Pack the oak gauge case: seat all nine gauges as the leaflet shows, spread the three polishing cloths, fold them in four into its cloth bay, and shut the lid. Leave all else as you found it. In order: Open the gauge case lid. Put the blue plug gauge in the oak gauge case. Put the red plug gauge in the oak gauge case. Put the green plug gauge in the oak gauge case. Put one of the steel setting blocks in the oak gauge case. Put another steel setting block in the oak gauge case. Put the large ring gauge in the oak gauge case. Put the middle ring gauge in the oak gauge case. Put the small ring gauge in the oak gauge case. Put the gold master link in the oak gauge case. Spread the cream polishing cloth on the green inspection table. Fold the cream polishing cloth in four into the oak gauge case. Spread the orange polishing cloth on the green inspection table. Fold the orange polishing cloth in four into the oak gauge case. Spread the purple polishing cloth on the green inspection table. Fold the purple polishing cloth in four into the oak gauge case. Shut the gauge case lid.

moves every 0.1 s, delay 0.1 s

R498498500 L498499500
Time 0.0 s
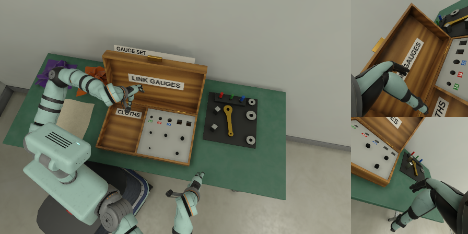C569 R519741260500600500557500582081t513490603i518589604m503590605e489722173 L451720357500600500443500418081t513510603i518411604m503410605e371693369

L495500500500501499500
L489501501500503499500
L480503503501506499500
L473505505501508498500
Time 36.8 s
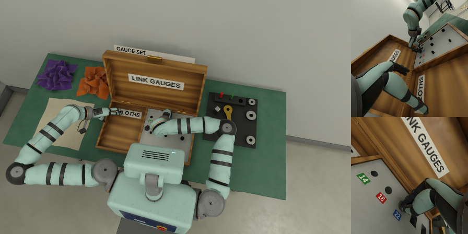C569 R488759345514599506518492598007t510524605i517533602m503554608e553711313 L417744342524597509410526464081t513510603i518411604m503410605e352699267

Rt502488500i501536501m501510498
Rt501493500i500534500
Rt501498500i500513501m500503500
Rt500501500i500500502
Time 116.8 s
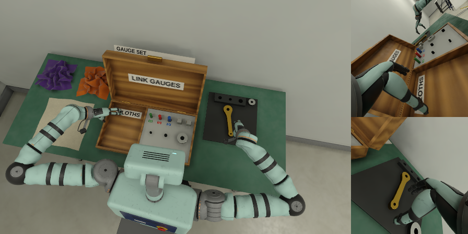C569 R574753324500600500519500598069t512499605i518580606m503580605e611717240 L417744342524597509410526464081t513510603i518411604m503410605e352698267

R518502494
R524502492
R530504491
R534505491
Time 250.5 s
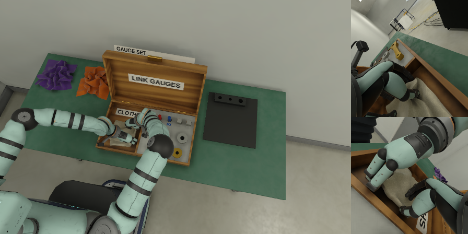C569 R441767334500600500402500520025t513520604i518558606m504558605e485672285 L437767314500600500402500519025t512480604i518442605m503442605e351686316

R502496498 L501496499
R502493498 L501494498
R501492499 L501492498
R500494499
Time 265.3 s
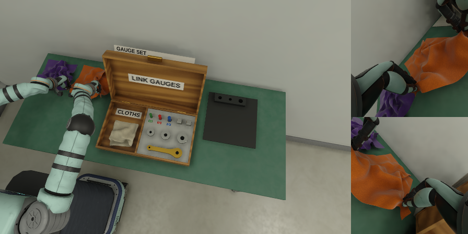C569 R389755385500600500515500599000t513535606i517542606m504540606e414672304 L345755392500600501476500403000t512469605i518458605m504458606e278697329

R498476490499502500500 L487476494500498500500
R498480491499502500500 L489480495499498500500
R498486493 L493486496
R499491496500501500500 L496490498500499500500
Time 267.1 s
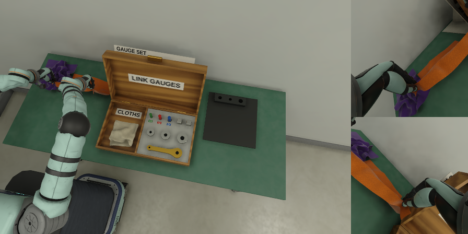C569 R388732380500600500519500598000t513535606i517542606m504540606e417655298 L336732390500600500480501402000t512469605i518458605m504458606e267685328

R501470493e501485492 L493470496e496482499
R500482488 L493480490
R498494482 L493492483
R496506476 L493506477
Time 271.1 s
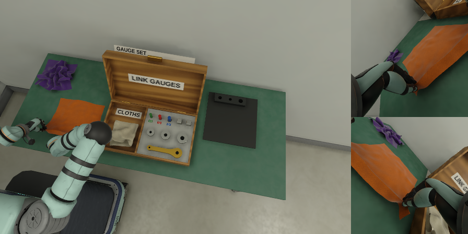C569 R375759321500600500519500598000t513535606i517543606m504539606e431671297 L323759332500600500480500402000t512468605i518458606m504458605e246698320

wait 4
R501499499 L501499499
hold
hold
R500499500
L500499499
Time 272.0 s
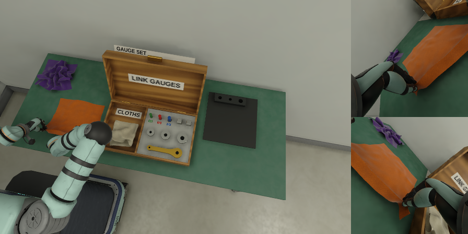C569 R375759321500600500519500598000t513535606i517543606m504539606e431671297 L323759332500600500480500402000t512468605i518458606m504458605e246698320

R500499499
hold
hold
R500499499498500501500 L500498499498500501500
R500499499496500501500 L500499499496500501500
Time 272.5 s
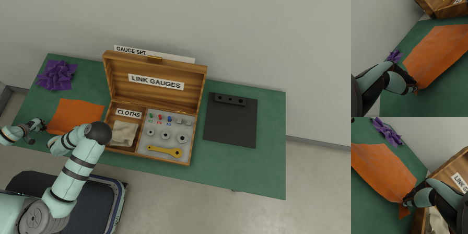C569 R375759322500600500519500598000t513535606i517543606m504539606e431671297 L323759332500600500480500402000t512468605i518458606m504458605e246698320

R501499499494500501500 L501499500493500501500
R501499499491500502500 L500499500491500502500
R501499500489500502500 L500499500489500502500
R501500500487500502500 L500500500487500503500
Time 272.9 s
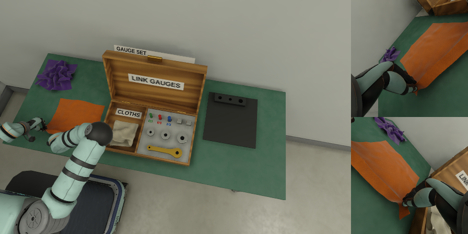C569 R375759321498599490519510598000t513535606i517543606m504539606e432670296 L323759332498599490480490402000t512468605i518458606m504458605e247696321

R501500500486500503500 L500500500486500503500
R501500500486500503500 L500500500486500503500
R501500500486500503500t503528487 L500500500486500503500
R501500500486500503500t503529487i498482491 L500500500486500503500
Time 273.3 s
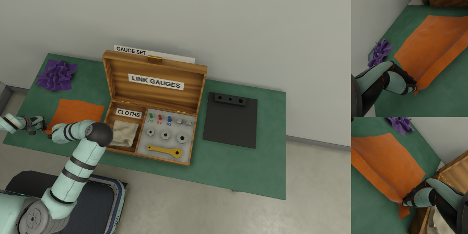C569 R376760321494595470518531593000t513536606i517543606m504539606e433668295 L323760331494595470481469407000t511468605i518459605m505457606e248694322

R500500500486500503500 L500500500487500503500
R500501499486500503500 L499501500487500502500
R501505497486500503500 L499504498486500502500
R501509496487500503500 L499508496487500503500
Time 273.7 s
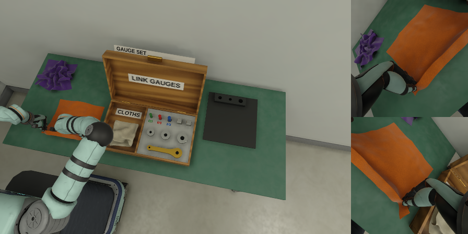C569 R376760321490586450517551584000t513537605i519543606m504539606e433669295 L323760331490586451483449415000t511467605i518459605m505457606e250693323

R501512495489500502500 L498513495489500503500
R501514494492500501500 L497515495492500502500
R500511494495500501500 L498511495495500501500
R500506496 L498505496
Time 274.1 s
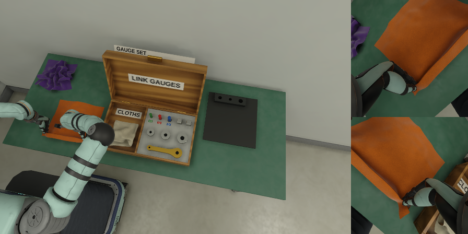C569 R376766319487576436515565574000t513537605i519543606m504539606e432675297 L322766329487576436485435425000t511467605i518459605m505457606e253696324

R501502497499500500500 L499501498499500500500
hold
hold
L500499499
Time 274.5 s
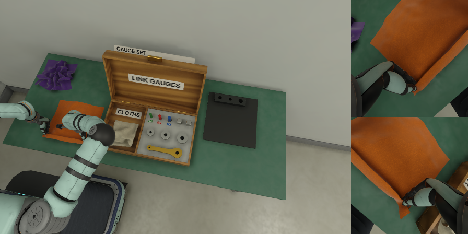C569 R376768318487574434514567573000t513537605i519543606m504539606e432677297 L321767329487574434485433427000t511467605i518459605m505457606e253697324

Lt505474488
Rt501517493i498490495m500498497 L499499498t504483493i499509496m499503497
R500498497t500496498i499505499m500511499 L499498497t503501498i500491501m499491499
R500498496t499482500i500516501m500517500 L498498496t502513500i500482501m499487500
R501498495t500479499i499516499m500520500 L498497496t502517500i499481500m500485500
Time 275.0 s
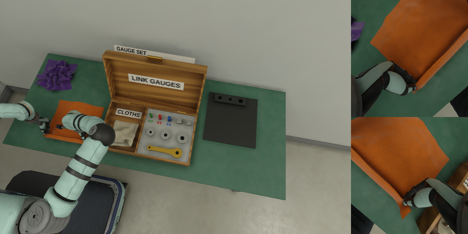C569 R376768317487574434514567573000t513537604i519547606m503545605e432677297 L321767328487574434485433427000t511466604i519456606m504453605e253697324

R501498495t500481500i499514499m500515500 L498497496i499484499m500488501
R500497496t500491500i499505499m500507500 L499497496t500507500i499493499m500494500
R500497496t500497500m500501500 L499497496i500498500
R500496496 L499497497
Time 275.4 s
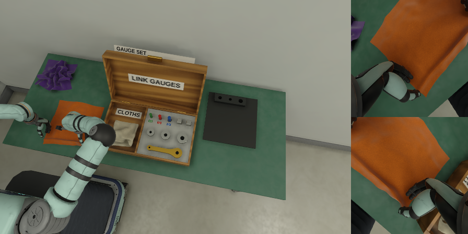C569 R376767316487574434514567573032t513517605i518561605m503562606e433676296 L320767327487574434485433427031t513482604i518439605m503439605e252697323

R500496497t500501500 L500496497
R500496498 L500495498
R500494499 L500494499
R500493499 L500494499
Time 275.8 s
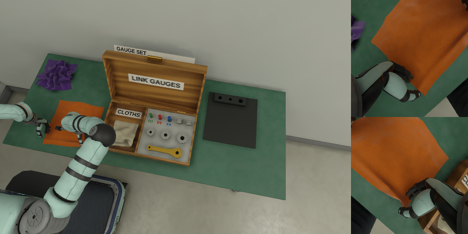C569 R376766315487574434514567573031t513518605i518561605m503561606e433676296 L320766326487574434485433427031t513483604i518439605m503439605e252696323

hold
L500497500
hold
hold
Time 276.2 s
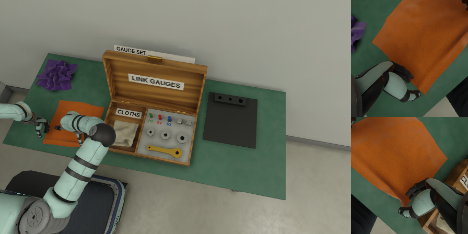C569 R376765315487574434514567573031t513518605i518561605m503561606e433675296 L320764326487574434485433427031t513483604i518439605m503439605e252695323

R500495501502500500500t500498500i500502500m500503500 L501495501502500500500t500502500i500497500m500497500
R501491504505500499500t500493500i500507500m500507500 L501491503504500499500t500506500i500493500m500493500
R502487506507500499500 L501487505507500498500t500506500
R502485506509500498500 L502485507509500498500t500505500
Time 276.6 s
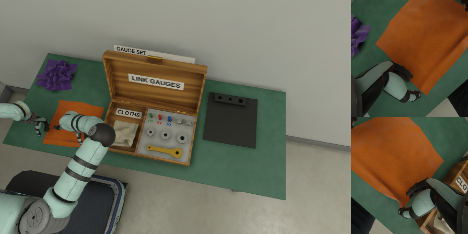C569 R377763317488577438515563576038t513514605i518565605m503565606e433673296 L320762328488577438485436424038t513486604i518435605m503435605e251694323

R502487507511500497500 L502487507511500498500
R502490507513500497500 L502490507513500498500
R503492507514500498500 L502492507514500497500
R503493506514500498500e499492498 L503493506514500497500
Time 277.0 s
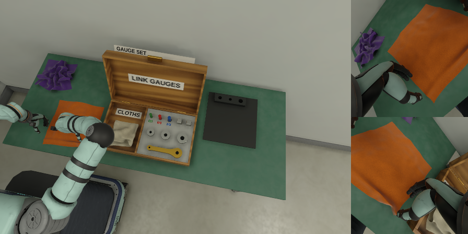C569 R378758321491588453517548586044t513511605i518568605m503568606e434667294 L321758332490588453483452414044t513489604i518432605m503432605e249690323

R502493505514500497500 L503493506514500497500
R502493505514500497500 L502493506514500497500
R503494506514500497500 L501494506514500497500
R503494506514500497500 L502494506514500497500
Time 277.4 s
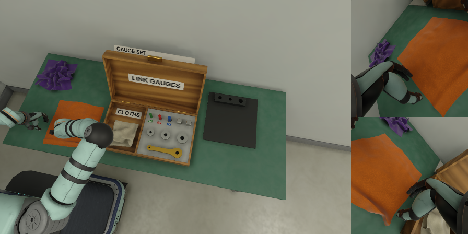C569 R379756325494596473518528594044t513511605i518568605m503568606e434664293 L322756336495596472481472406044t513489604i518432605m503432605e247690322

R503494506514500497500 L502493506514500498500
R503494506513500497500 L502494505514500498500
R502495505511500498500 L502495504511500498500
R501496503509500498500 L502496503508500498500
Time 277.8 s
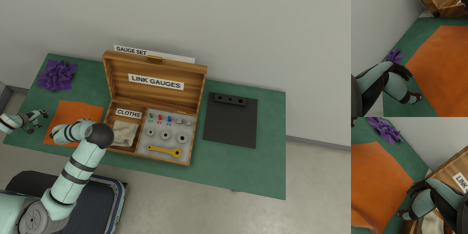C569 R380754328499600492519508598044t513511605i518568605m503568606e435664293 L323754339498600493480492402044t513489604i518432605m503432605e246691321

R501496501506500499500 L501497502506500499500
R501497500503500500500
L500498499501500500500
R500499499
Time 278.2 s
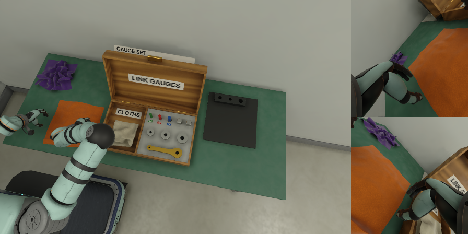C569 R381753330499600500519500598044t513511605i518568605m503568606e435665293 L324753341499600500480500402044t513489604i518432605m503432605e246692321

hold
L500499499
R500499500
R501502501 L501502501
R501506502 L501506503
R502510504 L501510505
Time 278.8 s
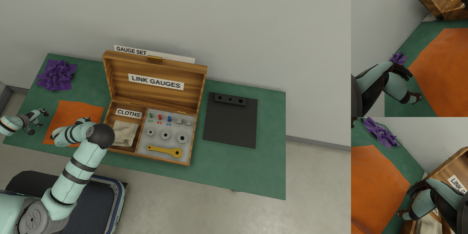C569 R381754330499600500519500598044t513511605i518568605m503568606e435666293 L324754341500600500480500402044t513489604i518432605m503432605e246693321

R502513507 L501513507
R502517509e494513506 L502517508
R503520510 L502520509
R503522509 L502522509
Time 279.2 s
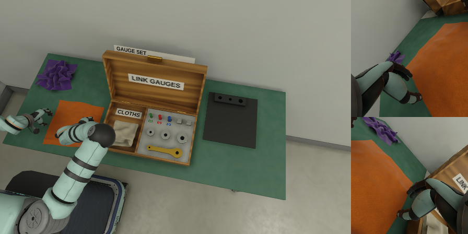C569 R382761334500600499519501598044t513511605i518568605m503568606e434670295 L325761345499600499480499402044t513489604i518432605m503432605e247697321

R502522506501500500500 L502522507
R501518503 L501518504501500499500
R500513500 L500513500
R500508499 L500508499
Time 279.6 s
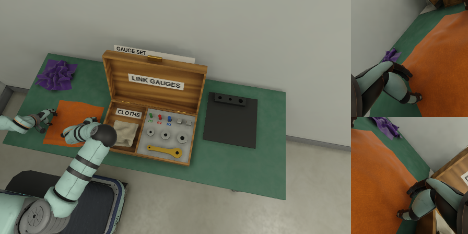C569 R383771337500600500519500598044t513511605i518568605m503568606e433678296 L325771348500600500480500402044t513489604i518432605m503432605e249703320

R500504499 L500504499
R500501499
L500499499
hold
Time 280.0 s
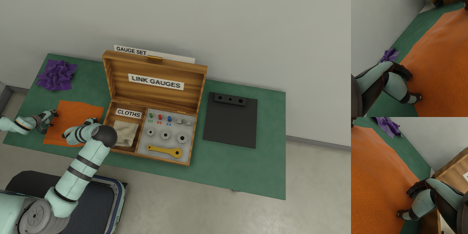C569 R383773337500600500519500598044t513511605i518568605m503567606e433681297 L325773348500600500480500402044t513489604i518432605m503432605e249705320

hold
R500499499t500504500i500497500m500497500 L500499499t500497500i500503500m500503500
R500500499t500506500i500495500m500495500 Lt500494500i500505500m500505500
Rt500506500i500495500m500495500 Li500505500
Rt500505500i500495500m500495500 Lt500495500i500505500m500505500
Rt500504500i500495500m500495500 L500499499t500496500i500505500m500505500
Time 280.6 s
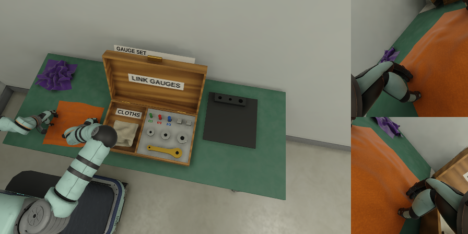C569 R382773337500600500519500598035t513516605i518563605m503563605e433681297 L325773348500600500480500402035t513484604i518437605m503437605e249705320

Rt500504500i500495500m500495500 Lt500496500i500505500m500505500
Rt500504500i500495500m500495500 Lt500496500i500505500m500505500
Rt500505500i500495500m500495500 Lt500496500i500506500m500505500
Rt500505500i500495500m500495500 Lt500496500i500506500m500505500
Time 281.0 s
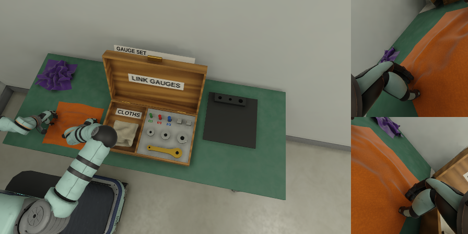C569 R382773337500600500519500598026t513519605i518557605m503557605e433681297 L325773348500600500480500402025t513480604i518442605m503443605e249705320

Rt500505500i500495500m500495500 Lt500496500i500506500m500505500
Rt500505500i500495500m500495500 Lt500496500i500506500m500505500
Rt500505500i500495500m500495500 Lt500496500i500506500m500505500
Rt500506500i500495500m500495500 Lt500496500i500506500m500505500
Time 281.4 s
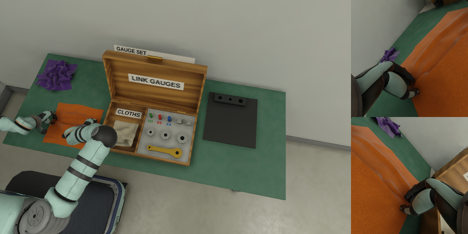C569 R382773337500600500519500598015t513524605i518551605m503551605e433681297 L325773348500600500480500402015t513476605i518449606m503449605e249705320

Rt500506500i500494500m500495500 Lt500495500i500506500m500505500
Rt500506500i500494500m500495500 Lt500495500i500507500m500505500
Rt500506500i500494500m500494500 Lt500495500i500507499m500505500
Rt500507500i500493499m500494500 Lt500495500i500507498m500505500
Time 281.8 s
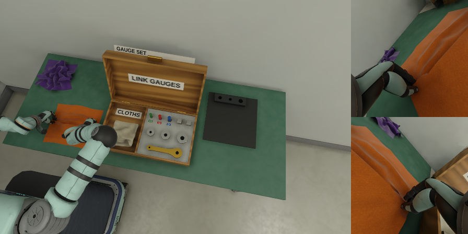C569 R382773337500600500519500598005t513529605i518546606m503546606e433681297 L325773348500600500480500402004t513472605i518455606m503455605e249705320

Rt500509499i500492498m500494499 Lt500494500m500506500
Rt500507498i500496499m500497499 Lt500498499m500506499
Rt502517494i499491496m501494497 Lt500488496i498508497m500504498
Rt503525490i498485494m501492496 Lt502479492i497514494m501506496
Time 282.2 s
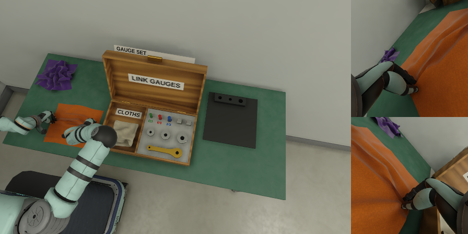C569 R382773337500600500519500598000t512530606i518543606m503542606e433681297 L325772348500600500480500402000t513471605i519458605m503459606e249705320

Rt504532486i497482491m501490495 Lt503472488i497517492m501508495
Lm501508495
Rt504531486i498482491
Li497516492
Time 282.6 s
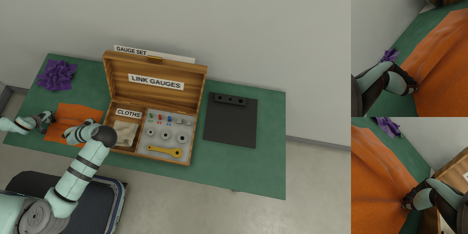C569 R382773337500600500519500598000t512531606i518542605m506542606e433681297 L325772348500600500480500402000t513470605i518460605m505459606e249705320

Lt502472488
R500498499 L500499499
R500494499 L500494499
R500488500 L500488500
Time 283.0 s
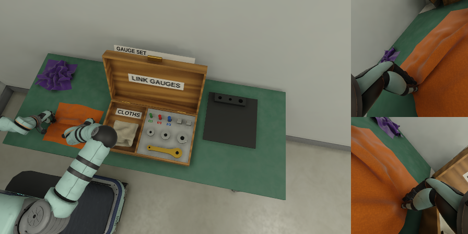C569 R383772337500600500519500598000t512531606i518541605m507543606e433681297 L325772348500600500480500402000t513470605i518460605m506459606e249705320

R501482500 L500482500
R501477500e500481498 L500477500
R501472501 L501472501
R501470504 L501470505
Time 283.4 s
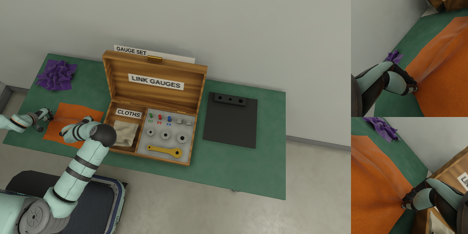C569 R383764337500600500519500598000t512531606i518541605m507543606e434675296 L325764349500600500480500402000t513470605i518460605m506459606e248701321

R502471508 L502471508e502479505
R502472510 L502472510
R503471511 L502471511
R503471511 L503470511
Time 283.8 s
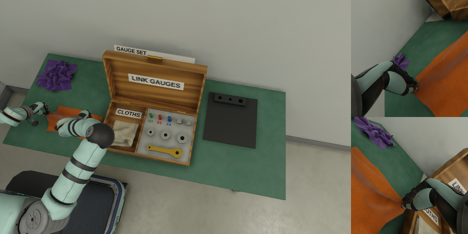C569 R384752341500600500519500598000t512531606i518541605m507543606e435666293 L326752353500600500480500402000t513470605i518460605m506459606e248692322

R502471511 L503471511
R502474510e497484496 L502475510
R502480508 L501480508
R501486505 L501485505
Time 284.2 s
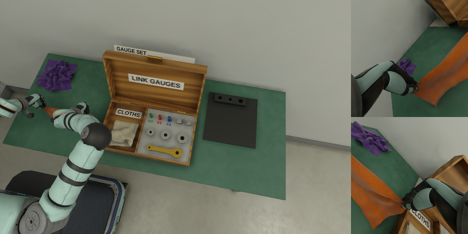C569 R385740347500600500519500598000t512531606i518541605m507543606e435658290 L327740358500600500480500402000t513470605i518460605m506459606e249685323

R501491502 L501491502
R501495501 L501495501
R500497500
L500498499
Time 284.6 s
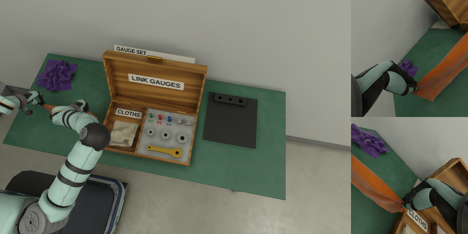C569 R385738348500600500519500598000t512531606i518541605m507543606e435655290 L327737359500600500480500402000t513470605i518460605m506459606e249683323

hold
hold
hold
hold
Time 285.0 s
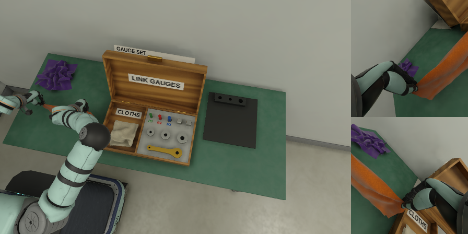C569 R385737348500600500519500598000t512531606i518541605m507543606e435655290 L327737359500600500480500402000t513470605i518460605m506459606e249683323

hold
hold
hold
hold
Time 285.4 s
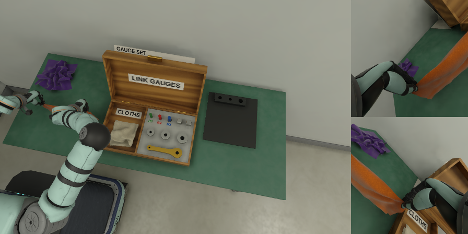C569 R385737348500600500519500598000t512531606i518541605m507543606e435655290 L327737359500600500480500402000t513470605i518460605m506459606e249683323

hold
hold
hold
hold
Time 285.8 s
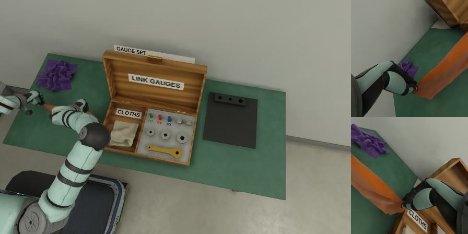C569 R385737348500600500519500598000t512531606i518541605m507543606e435655290 L327737359500600500480500402000t513470605i518460605m506459606e249683323

hold
R500502498 L500502498
R501506497 L499505498
R501510496 L499509496
R500512494 L498512494
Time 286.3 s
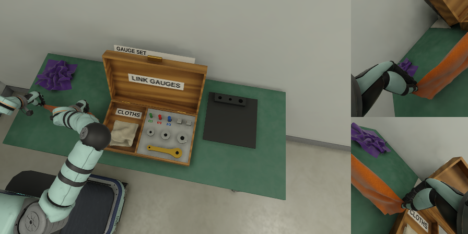C569 R385740348500600500519500598000t512531606i518541605m507543606e435656290 L327739359500600500480500402000t513470605i518460605m506459606e249684323

R499513490 L497514490
R498515485 L497515486
R497515482 L496515482
R496515481 L496514481
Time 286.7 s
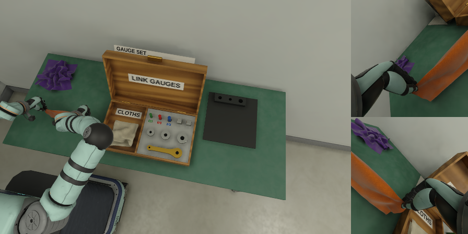C569 R384746343500600500519500598000t512531606i518541605m507543606e435660291 L326746354500600500480500402000t513469605i518460605m506459606e248688322

R496515481 L496514481
R497515481e497508504 L497515481
R497514481e497509504 L497515481
R496514482 L496514482
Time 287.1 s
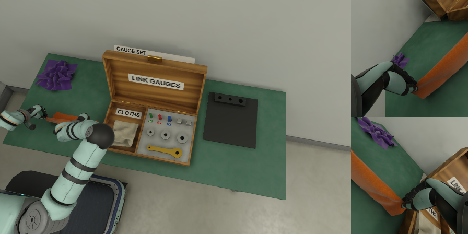C569 R383754335500600500519500598000t512531606i518541605m507543606e435664293 L324754346500600500480500402000t513469605i518460605m506459606e246692321

R496514482 L497514482
R497514481 L497514481
R497514480 L496514480
R496513480 L496513480
